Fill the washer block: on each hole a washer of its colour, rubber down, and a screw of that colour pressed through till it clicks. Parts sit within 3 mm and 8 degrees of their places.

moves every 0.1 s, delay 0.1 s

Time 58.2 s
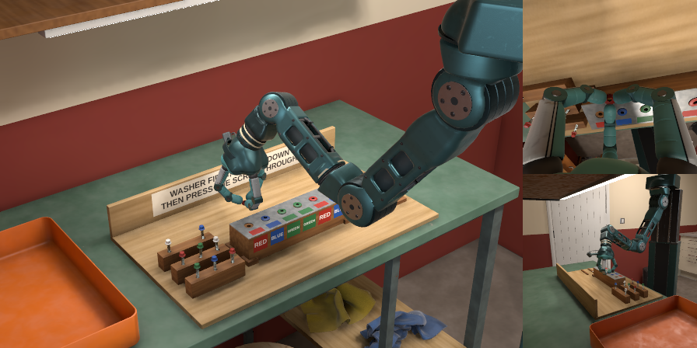C529 R490722614500600501600500491013t500485636i512507636m487508636e548691567

R504494469499496500500
R503500480499497499500
R501501491
R500501497
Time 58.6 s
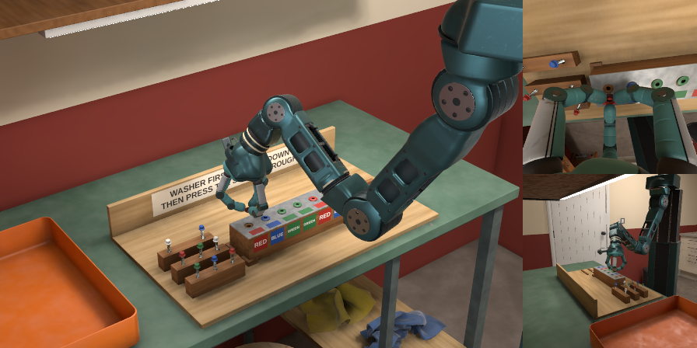C529 R492718600500600501600500498013t500485636i512507636m487508636e550695561

hold
hold
R500507500
R500513499
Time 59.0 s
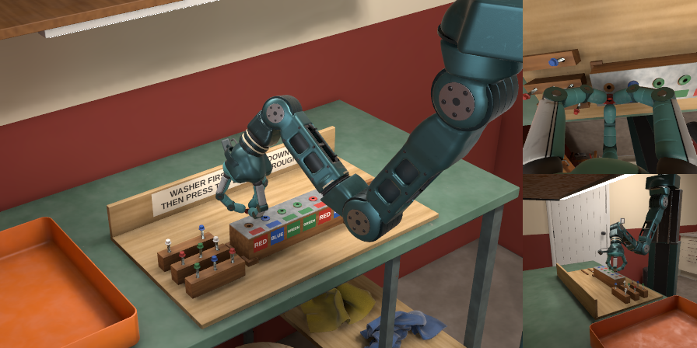C529 R492719600500600500600500498013t500485636i512507636m487508636e550695560

R500516499
R499515499
R500512500
R500508500i497498498m503498498
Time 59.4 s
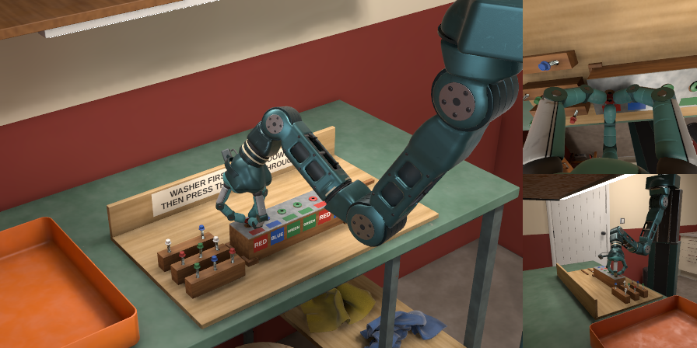C529 R492725599500600500600500498013t500485636i512507636m487508636e552697559

R500504500t500501499i499499499m501499499
R500502500t500499500i501500500m499500500
Rt500498500i501501500m499501500
Rt500497500i502501500m498501500
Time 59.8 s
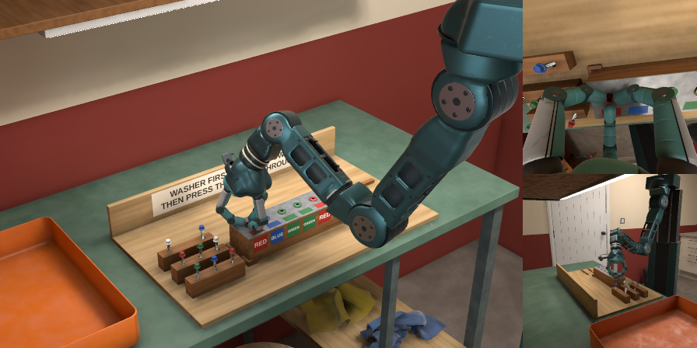C529 R492727599500600500600500498013t500485636i513507636m487508636e553697558

Rt500495500i505503500m496502500
hold
hold
R492492494500498500500t500503501i498499501m502499501
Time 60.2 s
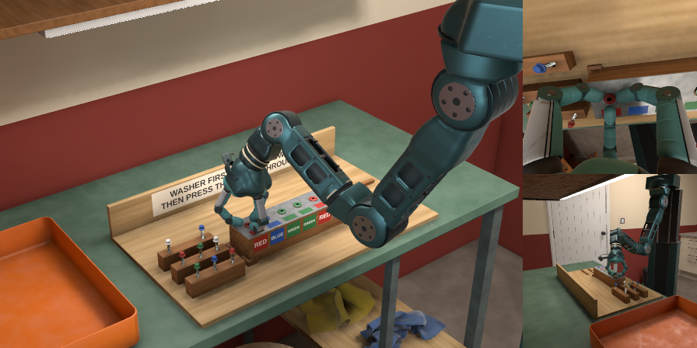C529 R492727599500600500600500498023t500480636i517510636m483510636e553697558

R482484486500496500500t500503499i498499499m502499499
R469481477500492500500t500502500i499499500m501499500
R460485470500489500500i499499499m501499499
R455489466500487500500t500502499i496498498m504498498
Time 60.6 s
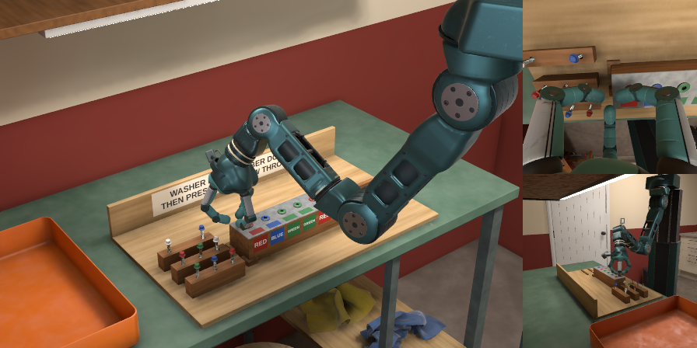C529 R482721593500600500600500506019t500483636i516509636m484509636e547695558

R455492466500487500500t500499500i499500500m501500500
R459496469500489501500t500502499i498499499m502499499
R465499473499491501500t500500501i501500501m500500501
R475502480499494501500t500502499i498499499m502499499
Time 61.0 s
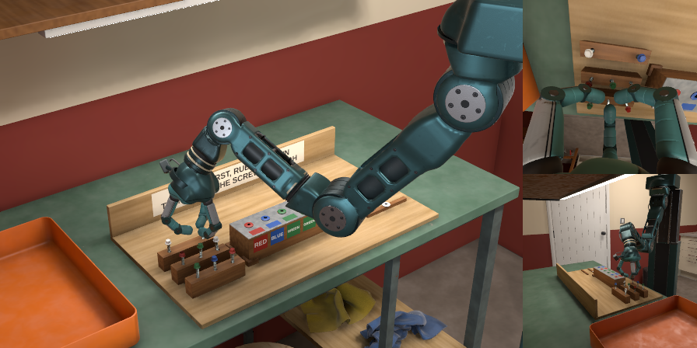C529 R464718579501600500597499523015t500484635i514508635m487508635e535689556

R484504488500497501500t500500501i501500501m499501501
R493504495
Rt500499501
R500500500500500500500
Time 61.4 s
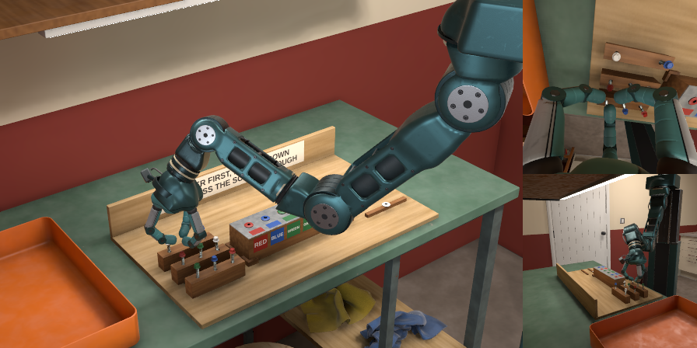C529 R458720575500600500596500527015t500484636i514508635m486508636e531686554

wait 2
R500509500
R500518500i500500501
R500519500
R500514500t500503500i498499500m502499500
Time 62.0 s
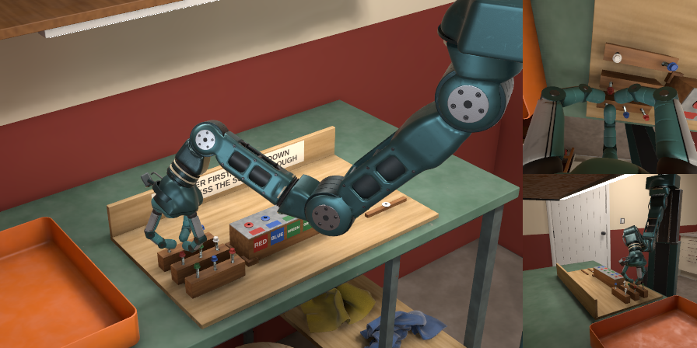C529 R458723575500600500596500527016t500483636i514508636m486508636e531687553

R500508500t500505500i496497500m504498501
Rt500505500
Rt500504500i496498500m504498500
Rt500504500i496497500m505497500
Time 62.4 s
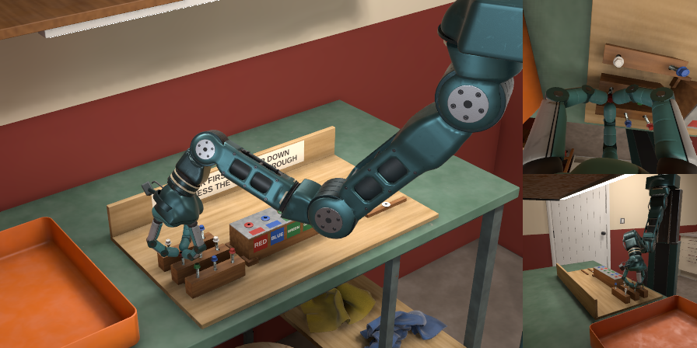C529 R458727575500600500596500527009t500488636i511506637m489507637e532688553

Rt500504500i496497500m505497500
Rt500500499i499499499m501499499
R500499500t500502497i495497495m505497495
R500490500
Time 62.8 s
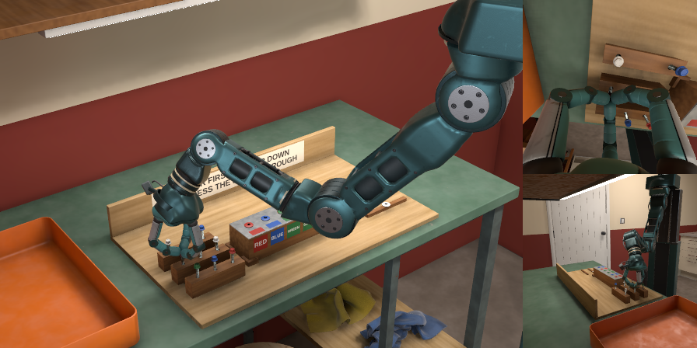C529 R458727575500600500596500527004t500490637i509505638m491505638e532688553

R500477501t500503498
R502465502t500504498i495497496m505497496
R506461505500501500500i494496495m506497495
R516464512500502500500t500505497i493496495m507496495
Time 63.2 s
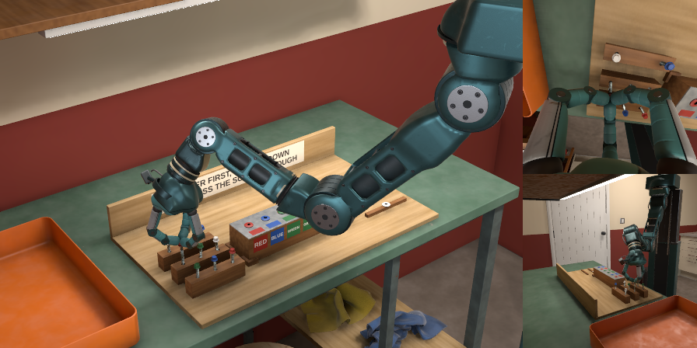C529 R458721575500600500596500528004t500490636i509505637m491505637e531686554

R526472519500503500500
R534483526499504499500t500506496i492495494m508495494
R539491530499505499500i491495493m509495493
R541497531500505500500
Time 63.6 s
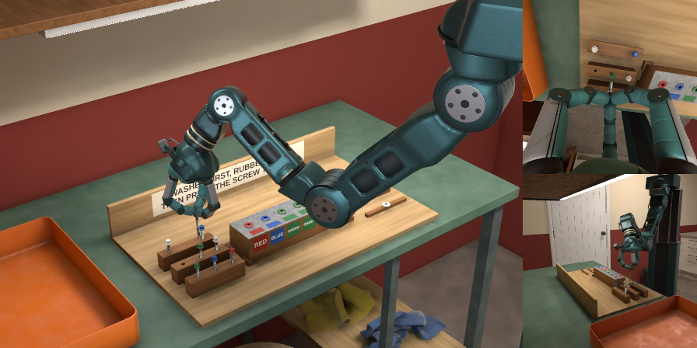C529 R466707580499600500597500524004t500490636i509505637m491505637e533686559

R540501530500505500500t500507495i490494492m510494492
R536504527500504499500
R530505523500503499500t500508494i489493491m511493491
R521504516t500509494i488493490m512493490
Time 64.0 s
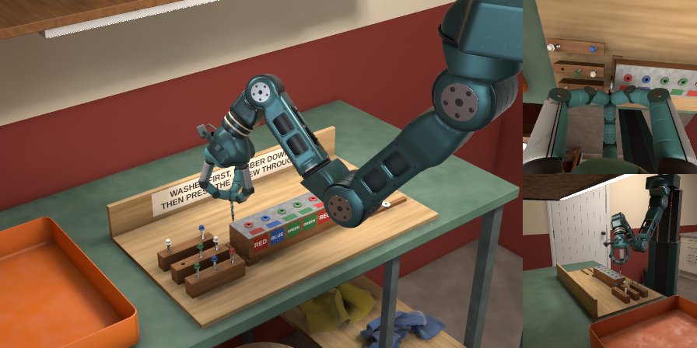C529 R485706594500600500599500516004t500490636i509505637m491505637e542690564

R514503510
R507501505t500510493i487492489m513492489
Rt500510492i486492488m514492488
hold
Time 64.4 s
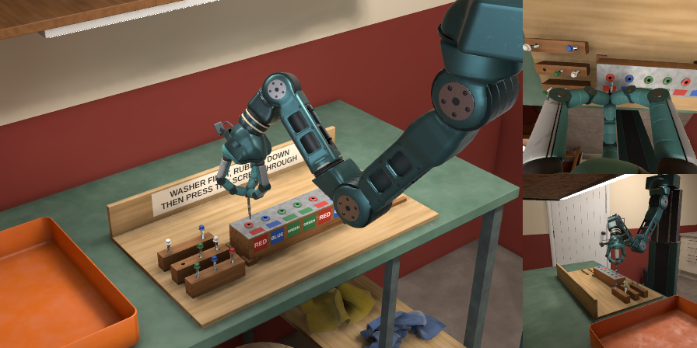C529 R492707599500600500599500515004t500490636i509505637m491505637e546691566

R499500500t500511492i485491487m515491487
R499501500t500512491i485490486m515491486
R498504499
R497507498t500513490i483490485m516490485
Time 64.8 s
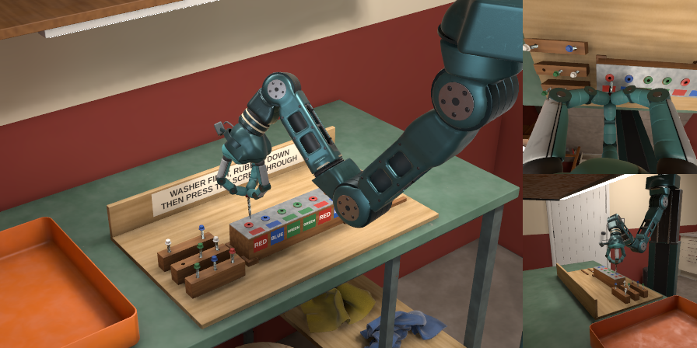C529 R492707599500600500599500515004t500490636i509505637m491505637e546691566

R498509498i483489484m517490484
R500511499
R501517500t500514488i482489482m518489482
R501521501
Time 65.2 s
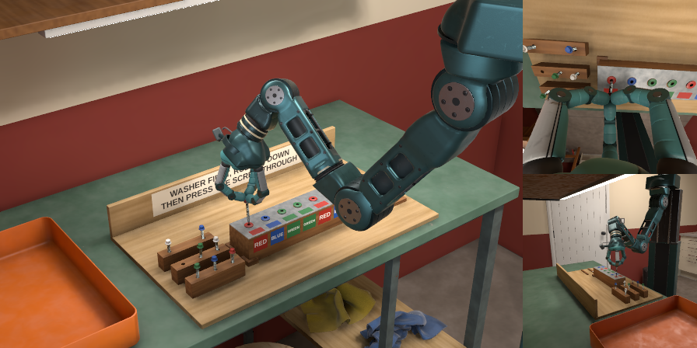C529 R491711599500600500599500515004t500490636i509505637m491505637e547692564

R502523502t500515488i481488481m519489481
R502523501
R501519501
R501516501
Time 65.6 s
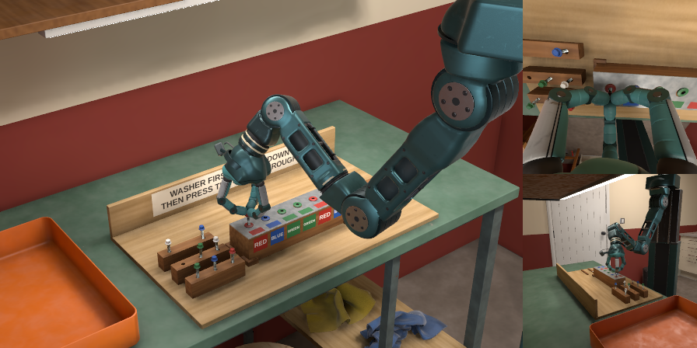C529 R491720599500600500599500515004t500490636i509505637m491505637e550695562

R501513501
R501512500
R501513500
R501516500
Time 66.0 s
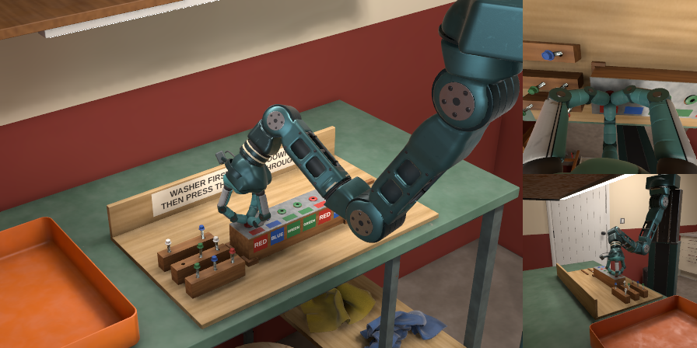C529 R491725599499600500599501515004t500490636i509505637m491505636e552696560

hold
hold
R500515500
hold
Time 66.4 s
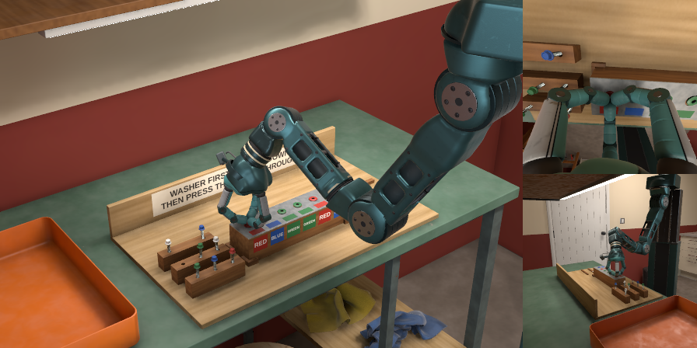C529 R491725599498600501599502515004t500490635i509505636m491505635e552696560

R501514500
R501508500
R501502500t500511492i484491487m515491487
R500500500t500504497i494497496m506497496
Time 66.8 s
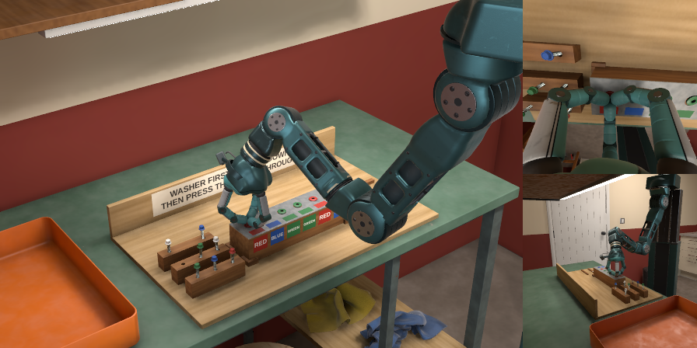C529 R491725599499600501599501515004t500490635i509505636m491505636e552696560

R500498499t500499500i500500499m500500499
R496492496t500498500i501501500m499501500
R490486492t500497500i502501500m498501500
R478484485500499500500t500497500i503502500m497502500
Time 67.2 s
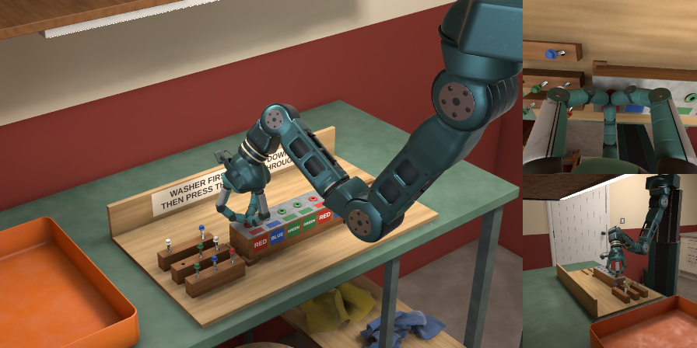C529 R490723598500600500599500515006t500489635i510506636m490505635e551696560

R468486478500498500500t500496500i504502500m496502500
R464491474500498500500t500497501m497502501
R464495473500498500500i502501501
R468498476t500499501
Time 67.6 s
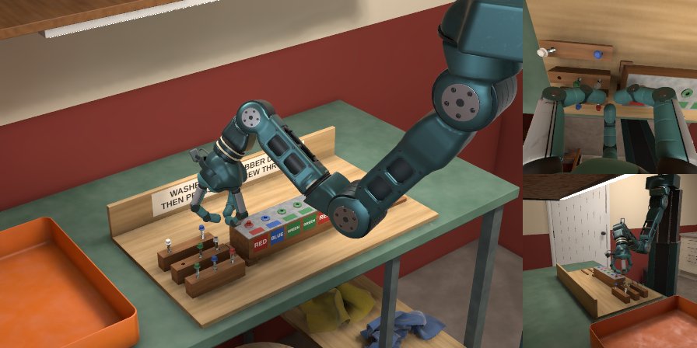C529 R479718591500600500598500517013t500485636i513507636m487507636e543692559

R474501481500499500500t500499500
R483504488
R490505492i501500500
R496504497
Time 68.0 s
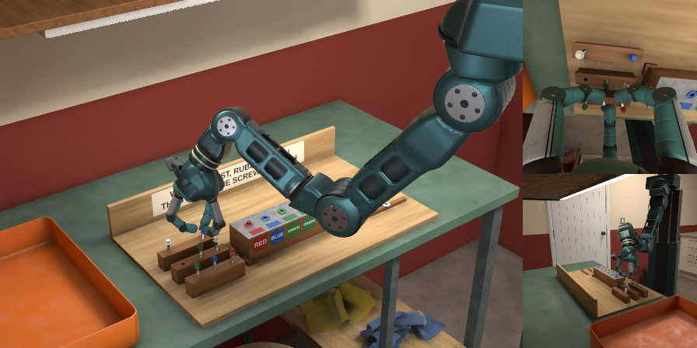C529 R468719582501600500598499519015t500483636i514508637m486508636e536690557

hold
R500500500
hold
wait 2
R500510500
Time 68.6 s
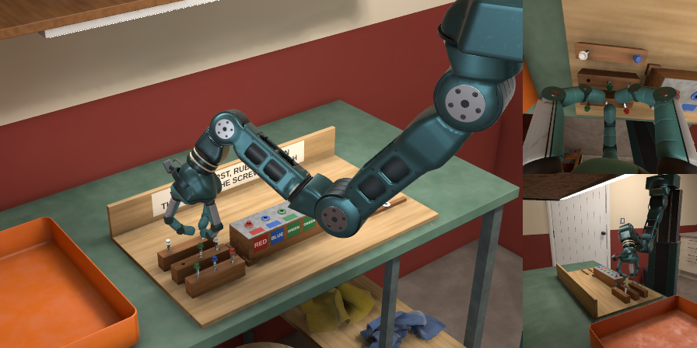C529 R467719582500600500598500519016t500483636i514508637m486508636e536690556

R500518500
R500519499
R500514499t500503500i497499500m502499500
R500508500t500505500i496497500m504498500
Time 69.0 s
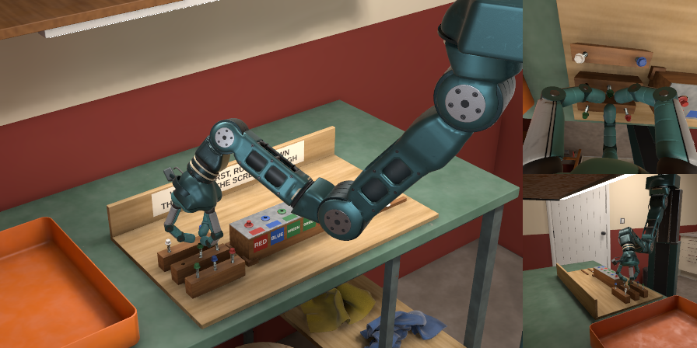C529 R467725582500600500598500519016t500483636i514508637m486508636e538691555

R500503500t500505500m504497500
Rt500504500i495497500m504497500
Rt500504500i495497500m504497500
Rt500504500i499500500m501500500
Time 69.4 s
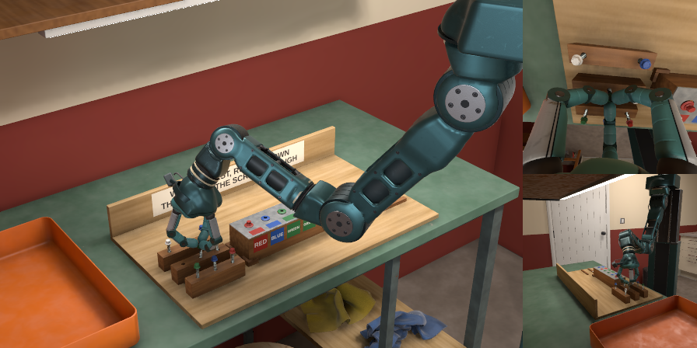C529 R467727582500600500598500519006t500489636i510506637m490506637e538691555

R500501500t500502498i495497496m505497496
R500500500t500502497i495497495
R500490500
R500477501i495497496m506497496
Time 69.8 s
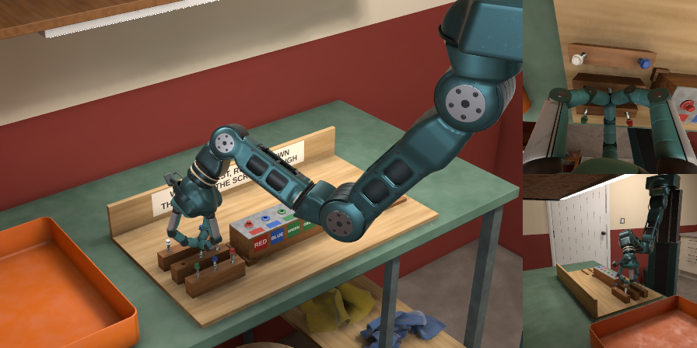C529 R467727582500600500598500519004t500490636i509505637m491505637e538691555

R502466502t500503498i494497496
R506462504500502500500t500504497i493496495m507496495
R516464512500505500500m507496494
R527470520500507500500t500505497i492496494m508495494
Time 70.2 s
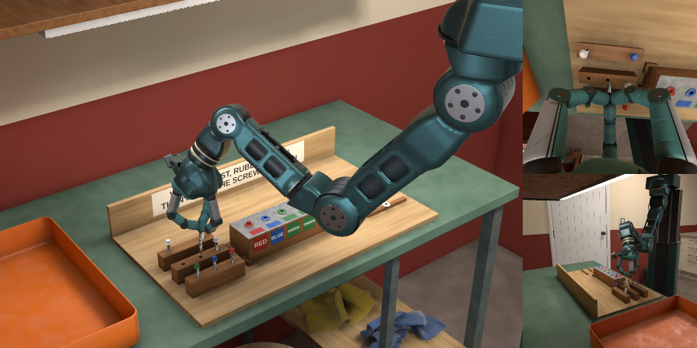C529 R468714582500600500598500518004t500490636i509505637m491505637e535689557

R535479526500509500500t500505496i491495493m509495493
R540487529499510499500t500506496
R542493530499510499500i490494492m510494492
R542496531500510499500
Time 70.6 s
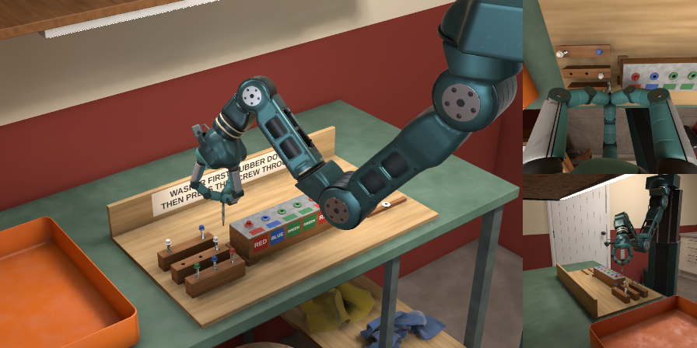C529 R481705592500600500600500505004t500490636i509505637m491505637e540689562

R541500530500510499500t500507495i489494491m511493491
R541503529500510499500
R536505527500508500500t500508494i488493490m513493490
R530506522500506500500i487493489m513492489
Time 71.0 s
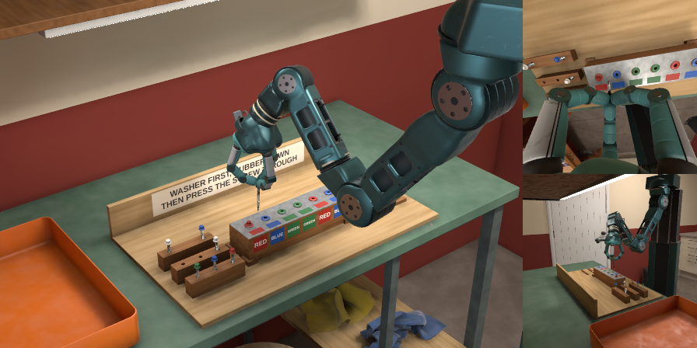C529 R499704605500600500600500491004t500490636i509505637m491505637e549692567

R521507515t500509493i486492488m514492488
R513507509501502499500
R505505504t500510492i485492487m515491487
hold
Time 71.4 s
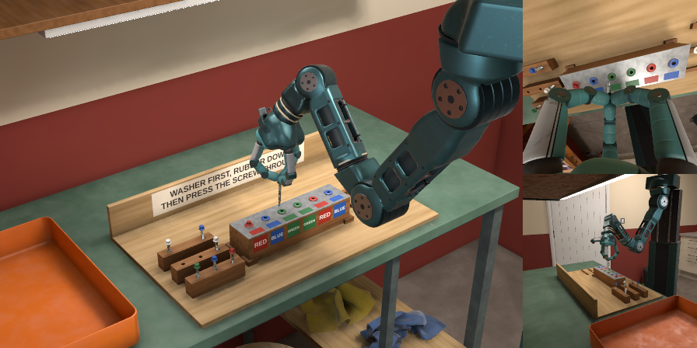C529 R509707612500600500599500485004t500490636i509505636m491505637e555693569

R500500500t500511491i484491485m516491485
hold
Rt500512491i483490485m517490484
R501503501t500512490i482490484m518490483
R501507501
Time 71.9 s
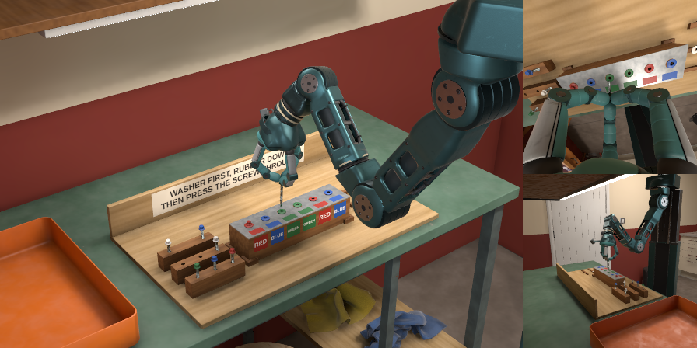C529 R510708612500600500599500484004t500490636i509505636m491505637e555694568

R501510501t500513489i481489482m519489482
R500511501
R500516500t500514489i480489481m520489481
R499521499
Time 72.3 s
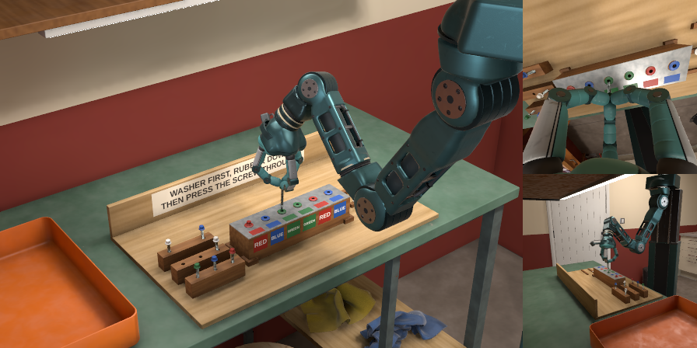C529 R510711613500600500599500484004t500490636i509505637m491505637e556695567

R499523499
R499523499
R500520499
R500515499
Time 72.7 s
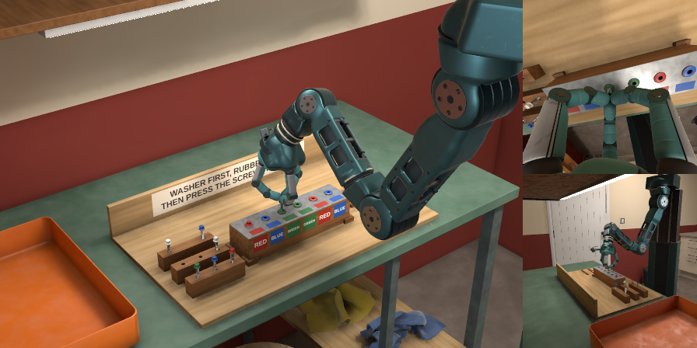C529 R510721612500600500599500484004t500490636i509505637m491505637e559697563

R500512500
R499511500
R500513500
R500516500
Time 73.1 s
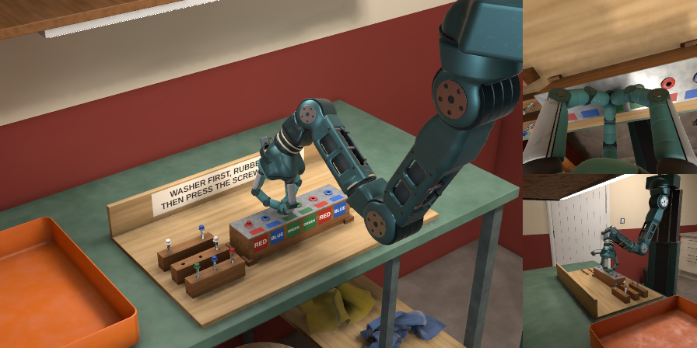C529 R509725612500600501599500484004t500490636i509505636m491505636e560698561

R500516500
hold
hold
R500508500
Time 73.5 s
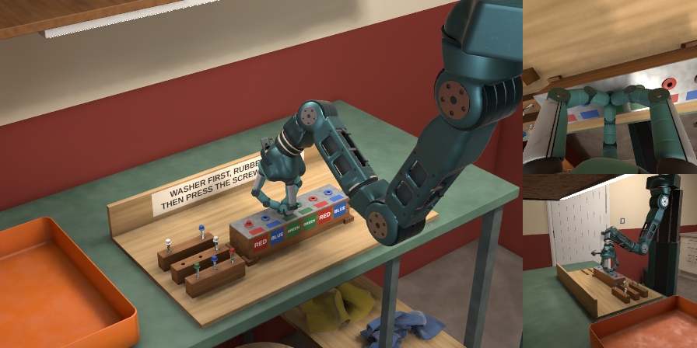C529 R510725612499600502599501484004t500490635i509505636m491505636e560698561

R500502500t500511492i484491487m516491487
R500500500498500499500t500504497i494497496m506497496
R499498499t500499500i500500499m500500499
R497491496500499500500t500498500i501501500m499501500
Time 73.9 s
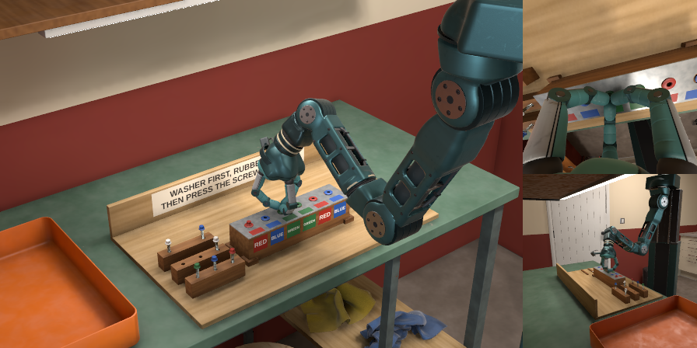C529 R510725612500600500599500484004t500490636i509505636m491505636e560698561

R492483490500498500500t500497500i502501500m498501500
R483481479500497500500t500497500i503502500m497502500
R474484469500496500500t500496500i504502500m496502500
R469489462500495500500
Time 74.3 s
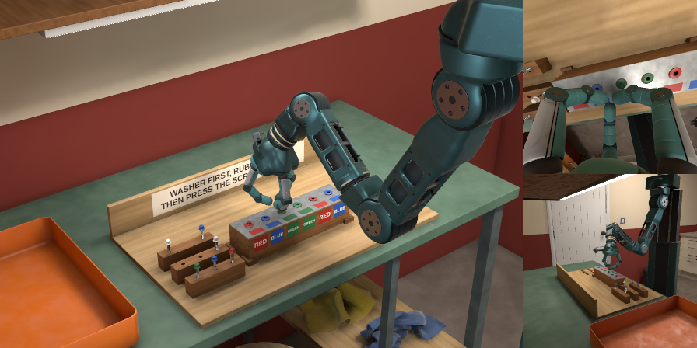C529 R506720608500600500599500487008t500487636i511506636m489506636e557698562

R468493461500494500500t500498501m497501501
R468497460499493500500t500499501i501501501
R468499461499493500500
R468501461500494500500
